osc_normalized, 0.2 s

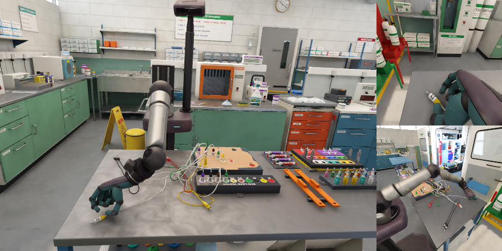R 777 -157 15, 47 -23 -85, -38 -92 4, 11, tips 18 29 107, 17 66 108, 6 43 74, -10 40 66, -22 39 59. Base. Camera 1384 43 506, -95 8 -30, 7 100 5

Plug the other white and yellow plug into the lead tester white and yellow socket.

[0.028, -0.022, -0.077, -0.001, -0.010, 0.055, 0.76, 0.000, 0.000, 0.000, 0.000, 0.000, 0.000, 0.000, 0.000, 0.000, 0.000, 0.000, 0.000, 0.000, 0.000, 0.000, 0.000, 0.000, 0.000]
